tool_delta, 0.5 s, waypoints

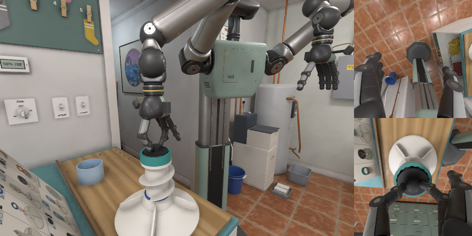R -67 178 478, 0 100 0, 59 0 80, 26, tips 0 -23 144, 23 79 145, 0 21 147, -23 87 141. L 530 13 652, 0 100 0, -96 0 -29, 126, tips 0 76 145, 23 -74 147, 0 -74 147, -23 -74 147. Base. Camera 425, 0 20 98, 100 1 0

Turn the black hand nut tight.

R499500499500500628485t500513495i500500500m500477490r500502499 L500500500500500500500 B500500500
